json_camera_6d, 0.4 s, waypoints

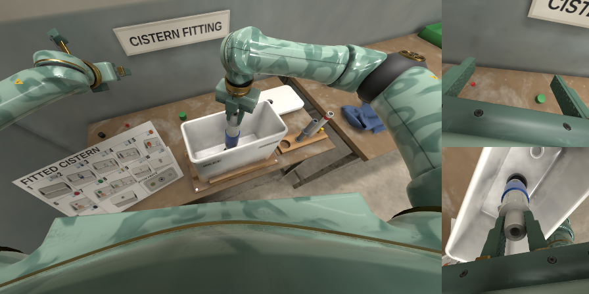R 44 -95 484, 0 46 89, 90 38 -20, 27. L -377 -246 498, -20 -44 88, 97 -21 11, 110. Base. Camera 694, 0 -47 -88
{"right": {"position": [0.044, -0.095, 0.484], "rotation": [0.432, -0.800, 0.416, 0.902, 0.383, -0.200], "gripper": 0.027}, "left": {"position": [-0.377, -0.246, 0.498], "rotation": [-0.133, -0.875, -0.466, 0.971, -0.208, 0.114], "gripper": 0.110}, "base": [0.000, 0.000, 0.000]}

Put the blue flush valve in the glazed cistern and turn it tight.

{"right": {"position": [0.045, -0.075, 0.521], "rotation": [0.432, -0.801, 0.415, 0.902, 0.383, -0.200], "gripper": 0.000}, "left": {"position": [-0.376, -0.246, 0.497], "rotation": [-0.132, -0.874, -0.468, 0.972, -0.206, 0.112], "gripper": 0.110}, "base": [0.000, 0.000, 0.000]}
